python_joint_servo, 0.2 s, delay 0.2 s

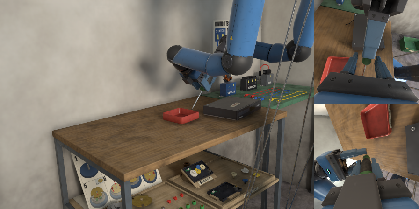R joints -11 5 97 40 -93 16, 461 4 185, 0 66 -75, 0 -75 -66, 30. L joints -4 4 94 45 -93 98, 462 30 167, 0 -70 -71, -100 0 0, 50. Torso joints 795. Base. Camera -465 1035 427, 76 -61 -24, -63 -77 -4
right.servo_j([-0.189, 0.092, 1.695, 0.704, -1.615, 0.282])
right.gripper.move(0.030)
left.servo_j([-0.075, 0.072, 1.632, 0.780, -1.615, 1.714])
left.gripper.move(0.050)
torso.move(0.795)
base.move(0.000, 0.000, 0.000)

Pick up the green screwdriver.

right.servo_j([-0.188, 0.092, 1.696, 0.705, -1.615, 0.281])
right.gripper.move(0.000)
left.servo_j([0.009, 0.076, 1.726, 0.796, -1.742, 1.725])
